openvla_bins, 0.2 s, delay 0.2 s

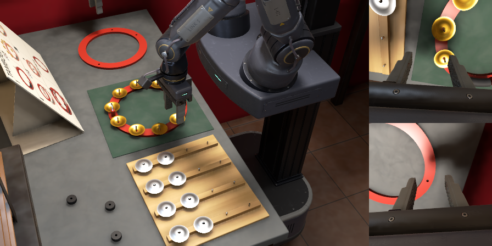R -305 -399 1620, -1 71 70, -56 -59 59, 44. L -28 -30 1287, -1 71 70, -49 -61 62, 56. Camera 1766, 0 -71 -70

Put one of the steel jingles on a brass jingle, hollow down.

128 128 128 128 128 128 103 123 151 111 127 133 132 131
